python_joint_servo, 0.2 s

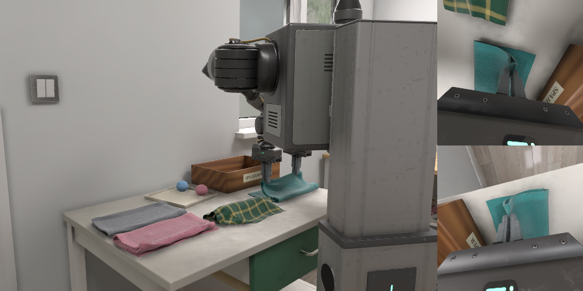R joints 41 -9 -14 69 7 -107 -114, 639 -113 69, 6 2 -100, -83 -56 -6, 4. L joints 95 0 -125 84 -55 10 119, 528 47 68, -1 -1 -100, 83 56 -1, 6. Torso joints 753. Base. Camera -784 442 410, 98 -16 -15, -16 -99 0
right.servo_j([0.710, -0.157, -0.238, 1.211, 0.123, -1.872, -1.998])
right.gripper.move(0.004)
left.servo_j([1.667, -0.002, -2.181, 1.458, -0.967, 0.170, 2.077])
left.gripper.move(0.006)
torso.move(0.753)
base.move(0.000, 0.000, 0.000)

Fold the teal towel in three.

right.servo_j([0.775, -0.184, -0.225, 1.046, 0.122, -1.811, -1.993])
right.gripper.move(0.000)
left.servo_j([1.641, 0.011, -2.211, 1.368, -0.929, 0.244, 1.996])
left.gripper.move(0.004)
